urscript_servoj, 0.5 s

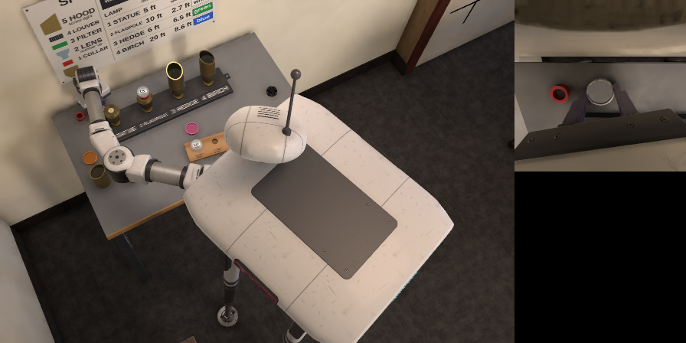R joints -38 84 93 65 97 79 157, 906 60 17, 12 -1 -99, -7 -100 0, 47. Torso joints 628. Base. Camera -163 439 1719, 25 -32 -91, -72 -69 5
servoj([-0.6640, 1.4696, 1.6156, 1.1288, 1.6919, 1.3774, 2.7322])
rq_move(146)
set_torso([0.628])
set_base([0.000, 0.000, 0.0000])

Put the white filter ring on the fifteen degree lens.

servoj([-0.6729, 1.5439, 1.5748, 1.1516, 1.6431, 1.4465, 2.7266])
rq_move(159)
set_base([0.000, 0.000, -0.0001])
